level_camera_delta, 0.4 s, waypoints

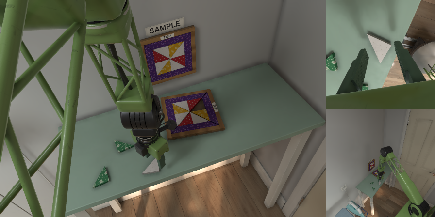R -114 719 432, 0 100 1, 73 0 -69, 52. Base. Camera 759, -9 74 67, 99 12 0

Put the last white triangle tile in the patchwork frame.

R492509490499492501500 B500500500
